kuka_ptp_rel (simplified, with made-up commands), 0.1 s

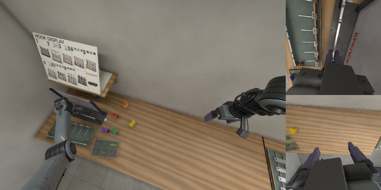R joints -34 127 24 125 -60 16 148, 391 -349 486, 0 0 -100, 0 -100 0, 94. L joints 24 18 27 47 4 -72 40, 485 584 137, 3 12 -99, 97 -24 0, 10. Torso joints 691. Head 4 62. Camera 224 4 1006, 47 3 -88, 7 -100 0

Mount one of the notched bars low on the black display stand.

L: GRIP(21.7)
